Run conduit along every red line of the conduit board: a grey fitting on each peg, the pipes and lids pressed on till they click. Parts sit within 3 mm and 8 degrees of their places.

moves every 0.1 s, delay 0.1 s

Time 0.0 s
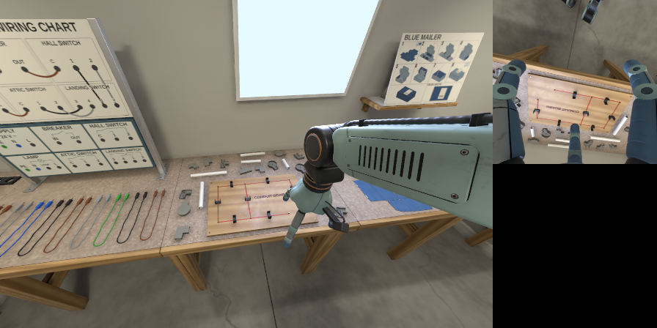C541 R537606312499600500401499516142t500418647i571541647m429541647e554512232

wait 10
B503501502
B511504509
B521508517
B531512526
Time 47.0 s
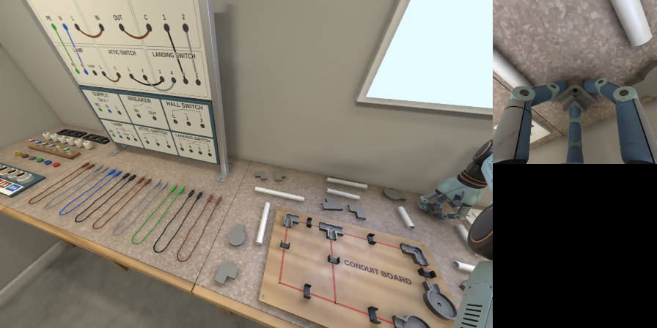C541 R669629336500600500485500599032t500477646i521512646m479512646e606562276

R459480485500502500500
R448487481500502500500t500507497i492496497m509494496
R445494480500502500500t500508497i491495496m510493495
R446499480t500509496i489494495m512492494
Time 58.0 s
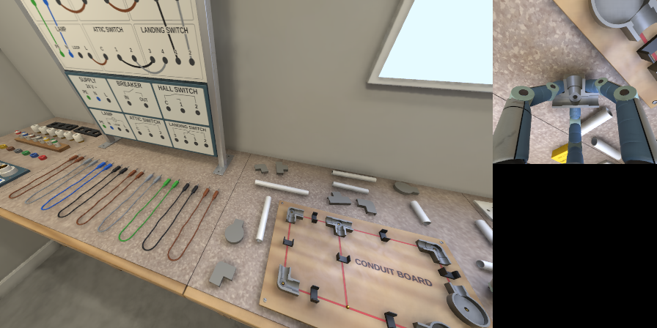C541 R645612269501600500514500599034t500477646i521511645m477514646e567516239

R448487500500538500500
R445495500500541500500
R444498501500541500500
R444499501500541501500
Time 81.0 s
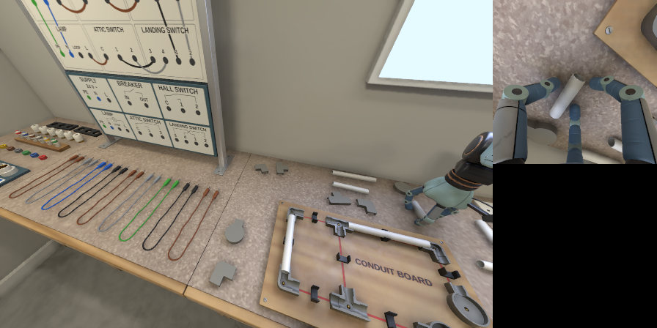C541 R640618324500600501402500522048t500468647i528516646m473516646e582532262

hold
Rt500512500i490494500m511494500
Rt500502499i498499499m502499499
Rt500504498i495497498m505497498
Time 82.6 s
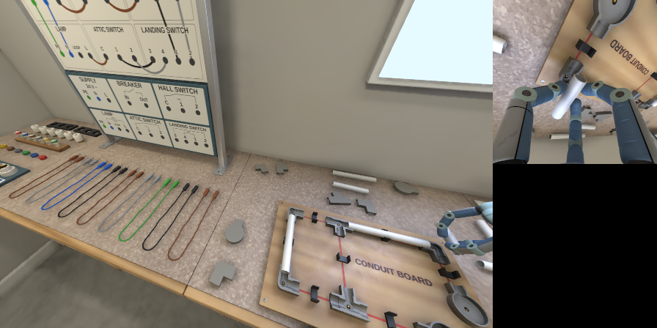C541 R626603294467594511410466526022t500479647i515509645m485510645e574520245

R487509469502501511500i501495500m499494500
R492509481501500507500
R496505492500500503500
Rt500508497i495497497m505496497
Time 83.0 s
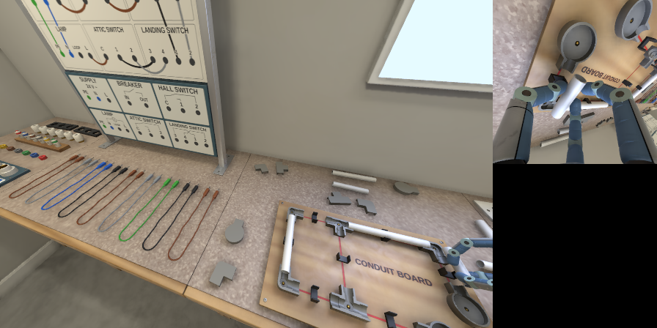C541 R620606279452586516417450526023t500478647i516510645m485510646e574519241

hold
hold
R503506500i499495499m502496498
R505511500501501499500
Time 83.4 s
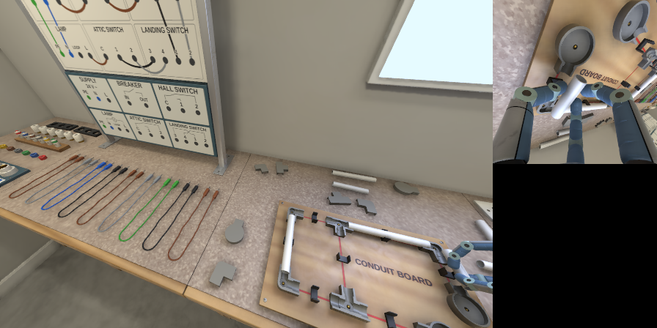C541 R620607279452587515417450526020t500479647i512510644m487510644e575519242

R504511500
R501509499i498496499m502496499
R500508500
R500507501
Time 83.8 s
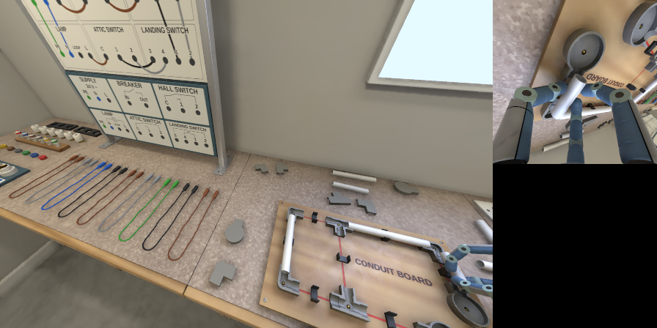C541 R621611279453587516417450526020t500479647i513510644m487510644e576519242

hold
R500501500
hold
hold
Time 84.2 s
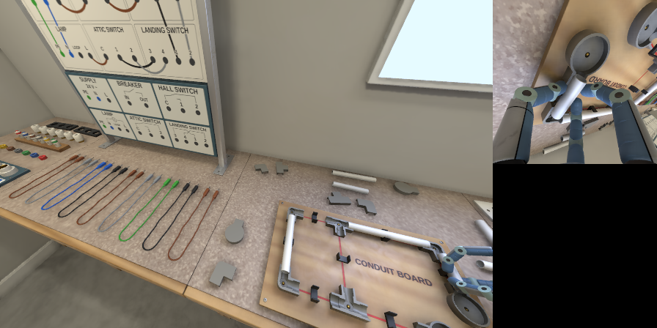C541 R621612279453587517417450526020t500479646i513510644m487510644e577520242

Rt500504499i499498499m501498499
R500500500t500499500i499500500m500499500
R501499500t500498500i502501500m498501500
R502497500t500496499i504502500m496502500
R504492499499500496500t500495500i508503501m493503501
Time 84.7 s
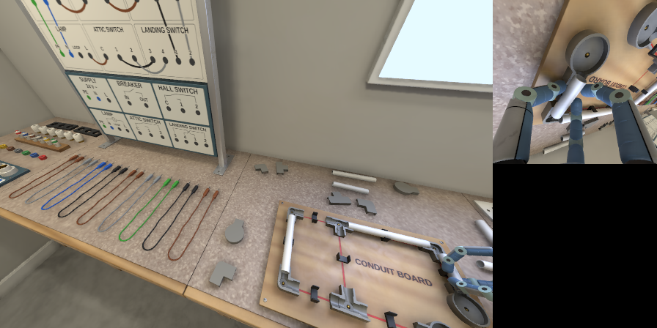C541 R621612279453587517417450526023t500477647i513511644m486511645e577520242

R506488498497500491500t500495500i508503502m492503502
R505488501494500484500t500498500i507502502m493502502
R505491505492499478500
R505495507491499476500
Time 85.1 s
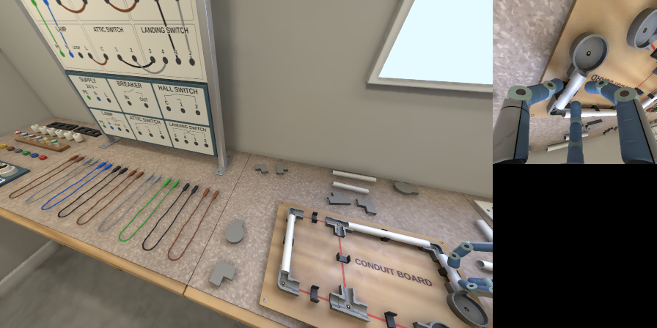C541 R624608279469595511410468529037t500472647i522514646m478514646e567516240

R505499507492499477500i502500500
R503505505494499483500m499500500
R501510502497500490500
R500512500
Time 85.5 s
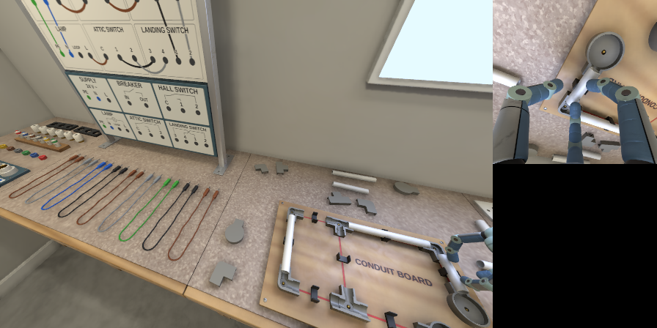C541 R626609282498600500404498529039t500472646i523514646m477514647e559514237

R500514499500500499500
R500517499
R501520499499500500500i501501502m499501502
R501520499i501501503m499501503
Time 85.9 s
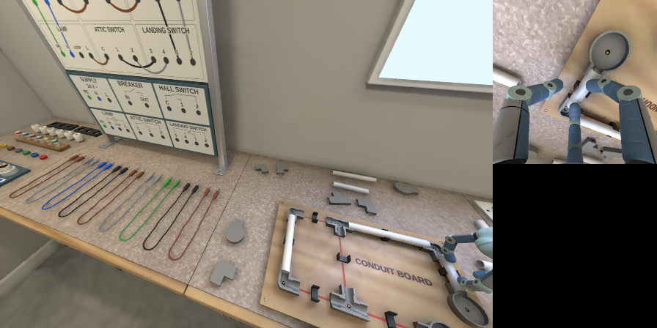C541 R626610282500600501404500529038t500472646i524513644m477513644e560514237

Ri501501505m498502504
Ri501502505m498502505
Ri501502506
R502519499m498503506
R502513499i502503506
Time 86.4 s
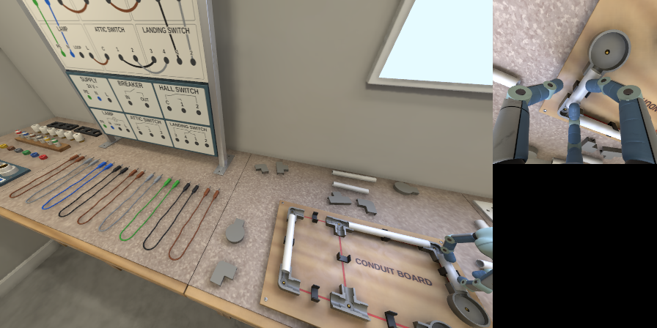C541 R626610282499600501404499529038t500472646i523512644m477512644e560514237

R501506499i502503506
R501501499m497503504
R502498500i503503503
R510497505i504502502
